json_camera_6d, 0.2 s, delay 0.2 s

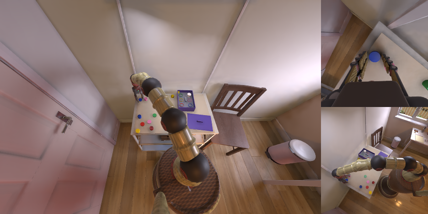R -225 -91 1168, 0 57 82, 77 -52 36, 49. Base. Camera 950, 0 -56 -83
{"arm": {"position": [-0.225, -0.091, 1.168], "rotation": [-0.633, -0.637, 0.440, 0.774, -0.521, 0.360], "gripper": 0.049}, "base": [0.000, 0.000, 0.000]}

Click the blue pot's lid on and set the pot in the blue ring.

{"arm": {"position": [-0.224, -0.089, 1.172], "rotation": [-0.633, -0.643, 0.431, 0.774, -0.521, 0.360], "gripper": 0.002}, "base": [0.000, 0.000, 0.000]}
